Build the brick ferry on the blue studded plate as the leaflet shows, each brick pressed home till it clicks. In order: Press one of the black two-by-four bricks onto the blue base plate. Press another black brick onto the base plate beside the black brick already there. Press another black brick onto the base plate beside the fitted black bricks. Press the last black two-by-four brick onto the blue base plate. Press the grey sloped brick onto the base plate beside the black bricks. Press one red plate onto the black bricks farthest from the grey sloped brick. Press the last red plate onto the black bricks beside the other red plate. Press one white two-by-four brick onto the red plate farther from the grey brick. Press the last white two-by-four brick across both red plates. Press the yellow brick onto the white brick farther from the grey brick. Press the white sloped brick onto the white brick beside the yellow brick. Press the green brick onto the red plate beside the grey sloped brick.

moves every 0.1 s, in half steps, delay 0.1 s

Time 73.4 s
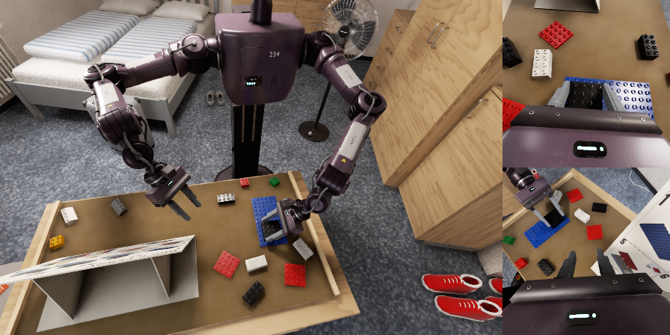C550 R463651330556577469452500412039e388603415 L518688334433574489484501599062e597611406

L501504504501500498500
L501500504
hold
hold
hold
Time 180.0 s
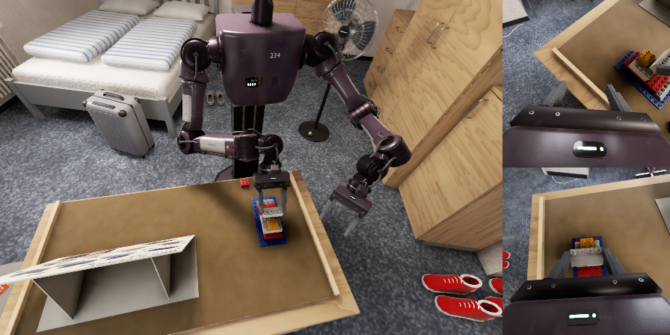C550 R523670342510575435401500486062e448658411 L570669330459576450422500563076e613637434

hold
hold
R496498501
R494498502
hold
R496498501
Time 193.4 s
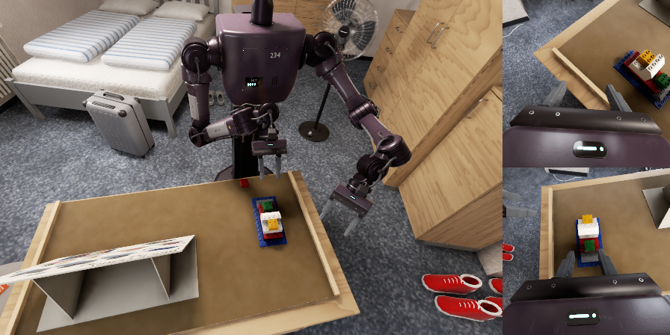C550 R521657370509576435401499486044e454666431 L570669330459576450422500563076e613637434

R479486554506500500500e495506531
R486494536506500500500e481502508
R491498519e479498494
R495500510502500499500e488498493
hold
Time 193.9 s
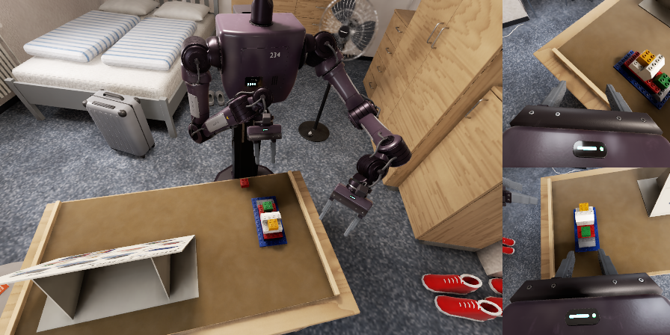C550 R517654381509579439401500485044e452668438 L570669330459576450422500563076e613637434

hold
hold
hold
hold
hold
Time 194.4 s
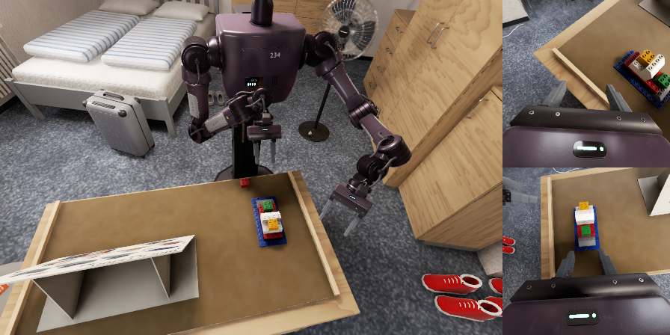C550 R517654381509579439401500485044e452668438 L570669330459576450422500563076e613637434

hold
hold
hold
hold
hold
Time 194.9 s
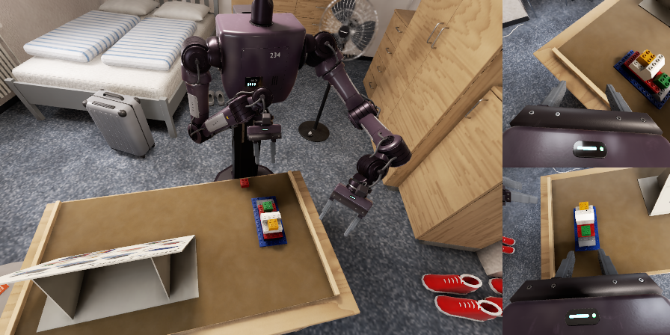C550 R517654381509579439401500485044e452668438 L570669330459576450422500563076e613637434

done
